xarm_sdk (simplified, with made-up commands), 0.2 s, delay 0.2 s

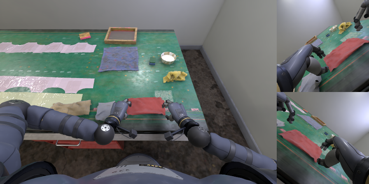R 386 -150 937, 37 17 -91, 90 19 40, 39, tips 15 20 124, 23 74 125, 6 74 125, -10 40 66, -21 39 60. L 395 59 936, 37 -17 -91, -90 18 -40, 38, tips 15 -20 124, 23 -73 126, 6 -74 126, -10 -40 66, -21 -39 59. Base. Head 0 55. Camera 122 0 1500, 57 0 -82, 0 -100 0
right.set_servo_cartesian([386.2, -150.4, 936.6, 156.2, -4.7, 103.7])
right.set_gripper_position(344)
right.move_thumb(15.1, 20.1, 124.5)
right.move_index(23.3, 73.9, 125.5)
right.move_middle(6.3, 74.1, 125.3)
right.move_ring(-9.7, 40.3, 66.3)
right.move_little(-21.4, 39.0, 59.5)
left.set_servo_cartesian([394.6, 58.8, 935.9, -156.3, -4.5, -103.6])
left.set_gripper_position(340)
left.move_thumb(15.2, -20.5, 124.5)
left.move_index(23.3, -73.5, 125.7)
left.move_middle(6.1, -74.1, 125.8)
left.move_ring(-9.9, -39.9, 66.1)
left.move_little(-21.1, -39.0, 59.4)
base.move(0.0, 0.0, 0.0)
head.move(0.0, 55.0)

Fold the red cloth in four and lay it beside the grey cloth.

right.set_servo_cartesian([386.4, -143.5, 945.4, 160.4, -4.4, 115.8])
right.set_gripper_position(359)
right.move_thumb(15.2, 19.1, 124.5)
right.move_index(23.3, 74.5, 125.4)
right.move_middle(6.3, 74.8, 125.3)
right.move_little(-21.2, 39.0, 59.7)
left.set_servo_cartesian([422.2, 53.8, 946.0, -160.2, -3.1, -115.4])
left.set_gripper_position(353)
left.move_thumb(15.3, -19.6, 124.4)
left.move_index(23.2, -74.2, 125.6)
left.move_middle(6.0, -74.8, 125.7)
left.move_ring(-10.0, -39.8, 66.1)
left.move_little(-20.8, -39.0, 59.3)
